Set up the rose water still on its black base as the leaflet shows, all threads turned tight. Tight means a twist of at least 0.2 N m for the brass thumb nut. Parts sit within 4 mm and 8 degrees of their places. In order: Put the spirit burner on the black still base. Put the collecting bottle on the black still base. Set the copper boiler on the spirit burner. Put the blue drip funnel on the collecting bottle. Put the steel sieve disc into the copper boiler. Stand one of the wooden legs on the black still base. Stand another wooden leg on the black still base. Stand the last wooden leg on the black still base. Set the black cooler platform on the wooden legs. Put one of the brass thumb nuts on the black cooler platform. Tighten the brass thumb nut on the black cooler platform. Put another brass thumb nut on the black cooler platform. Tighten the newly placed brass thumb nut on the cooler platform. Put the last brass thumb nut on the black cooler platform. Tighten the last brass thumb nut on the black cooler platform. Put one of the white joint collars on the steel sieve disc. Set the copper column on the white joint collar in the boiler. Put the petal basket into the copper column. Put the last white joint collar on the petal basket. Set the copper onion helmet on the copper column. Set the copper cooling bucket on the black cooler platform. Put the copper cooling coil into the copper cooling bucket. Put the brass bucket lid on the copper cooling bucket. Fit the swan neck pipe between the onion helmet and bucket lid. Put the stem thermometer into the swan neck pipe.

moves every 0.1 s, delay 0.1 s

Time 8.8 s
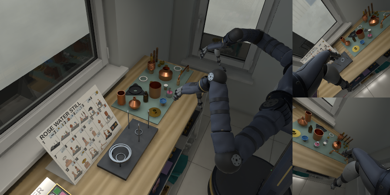C541 R601698561500600500421500561096t515488623i521606624m504606625r487607622l472604602e678677597 L556690459500600500579500439096t515512623i521394624m504394625r487393622l472396602e580687378

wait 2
R499501498498500500500
R498503495495500500500
R498505491491500501500e501503500
R497506488487501501500e503504501
R496506484484501501500e502506501
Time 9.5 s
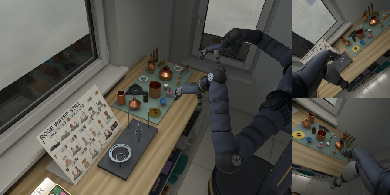C541 R600700556499599487421507561096t515488623i521606624m504606625r487607622l472604602e678679597 L556690459500600500579500439096t515512623i521394624m504394625r487393622l472396602e580687378

R495506480480502501500e502508501
R494504478476503501500e503510501
R494501475473504501500e505511502
R494498473469506500500e504512501
R493493472465507499500e505513501
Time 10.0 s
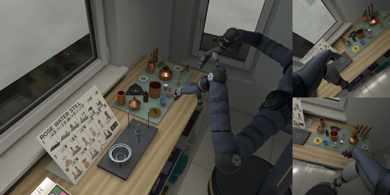C541 R597701542495582443425535556096t515488623i521606624m504606625r487607622l472604602e680684597 L556690459500600500579500439096t515512623i521394624m504394625r487393622l472396602e580687378

R491487473461509498500e506515501
R490480477458511496500e506515501
R489472483454513495500e508517501
R486465491451515493500e509517501
R483460502448516491500e509518500
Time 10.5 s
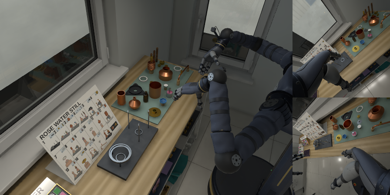C541 R590685529480515403440576524096t515488623i521606624m504606625r487607622l472604602e683692598 L556690459500600500579500439096t515512623i521394624m504394625r487393622l472396602e580687378

R481458515445517489500e509519499
R478458531443518486500e510519499
R476462548440519484500e512520499
R476470564438519484500e512520498
R477481577437519483500e512519498
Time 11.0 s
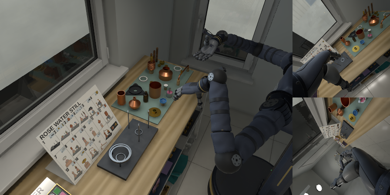C541 R576661551444434450457575450096t515488623i521606624m504606625r487607622l472604602e689702597 L556690459500600500579500439096t515512623i521394624m504394625r487393622l472396602e580687378

R479492583437518484500e511518497
R482498577441517488500e506513497
R484502563448516490500e500506498
R485509550454515490500
R487518542457515489500
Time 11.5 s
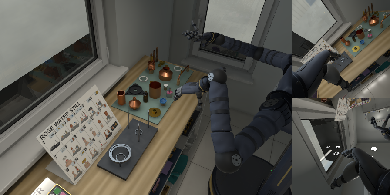C541 R566661593426447542446509417096t515488623i521606624m504606625r487607622l472604602e690707596 L556690459500600500579500439096t515512623i521394624m504394625r487393622l472396602e580687378

R490528537458514487500e494500498
R493538531459513484500e494500498
R496546523461513482500e494500498
R500548515463513482500e493497499
R504542513463514484500
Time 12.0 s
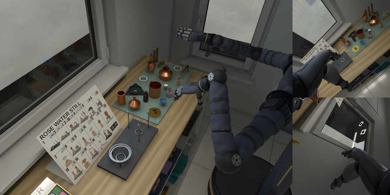C541 R563685610437517576423472443096t515488623i521606624m504606625r487607622l472604602e687707595 L556690460500600500579500439096t515512623i521394624m504394625r487393622l472396602e580687378

R507529514463516488500
R508518514463518492500e485495496
R509513512465520495500e484493496
R510511508467520495500e484493496
R512510503469520495500e485493496
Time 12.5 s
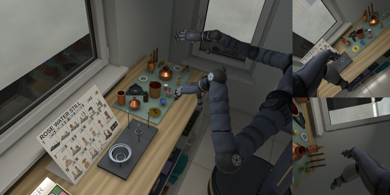C541 R569699616468574560407463496096t515488623i521606624m504606625r487607622l472604602e679704593 L556690459500600500579500439096t515512623i521394624m504394625r487393622l472396602e580687378

R512509499472519495500
R511508496475517496500
R511507494477516496500
R511505492479515495500
R510503492482513495500
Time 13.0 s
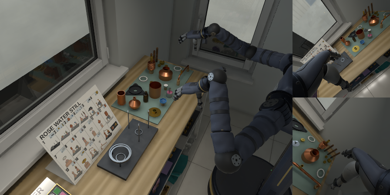C541 R576704612490596524411480541096t515488623i521606624m504606625r487607622l472604602e673702591 L556690459500600500579500439096t515512623i521394624m504394625r487393622l472396602e580687378

R509502492485511496500
R508502493488510496500
R507501493490508496500
R505501494492506497500
R504500496494505498500
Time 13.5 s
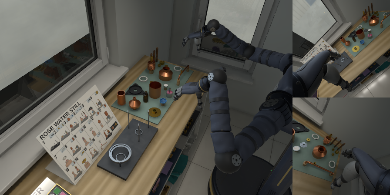C541 R580705607499600503419497559096t515488623i521606624m504606625r487607622l472604602e669701589 L556690459500600500579500439096t515512623i521394624m504394625r487393622l472396602e580687378

R503500498497503498500
R501500499499501499500
hold
hold
R498496506
R496496511
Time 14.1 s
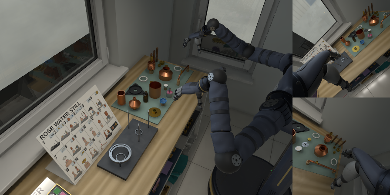C541 R581705607500600500421500561096t515488623i521606624m504606625r487607622l472604602e668699589 L556690459500600500579500439096t515512623i521394624m504394625r487393622l472396602e580687378

R493507515
R492521517e502503500
R493533515
R495538512
R497532508
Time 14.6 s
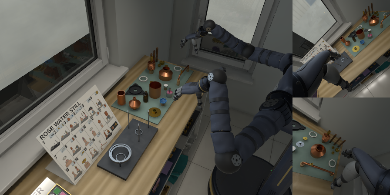C541 R577715615501600500421501561096t515488623i521606624m504606625r487607622l472604602e668702588 L556690460500600500579500439096t515512623i521394624m504394625r487393622l472396602e580687378

R498520504
R500509502
R500503500
hold
hold
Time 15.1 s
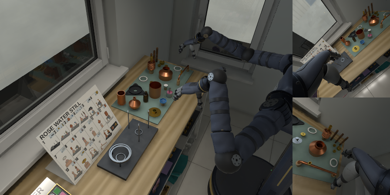C541 R577723616500600500421500561096t515488623i521606624m504606625r487607622l472604602e669705587 L556690459500600500579500439096t515512623i521394624m504394625r487393622l472396602e580687378

R502500501 B500500501
R503500502 L500500499 B500500503
R504499503500501500500 L501500496500499500500 B500500507
R505499503 L501500494 B500500511
R507499504500501500500 L501499492500499500500 B500500515
R510500507500502500500 L501499492500498500500 B500500517
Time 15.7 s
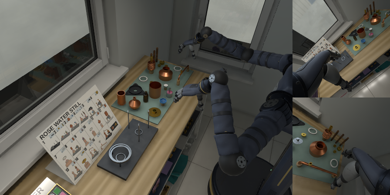C541 R575723615500600500420500560096t515488623i521606624m504606625r487607622l472604602e667705588 L556690454500600500581500442096t515512623i521394624m504394625r487393622l472396602e586683371

R513500510500503500500 L501500494 B500500519
R516500513500503500500 L501500496500499500500e519475485 B500500520
R518500514500503500500 L501499496e514480489 B500500522
R519500514500504500500 Le507492495 B500500522
R519500515500504500500 Le502499499 B500500521
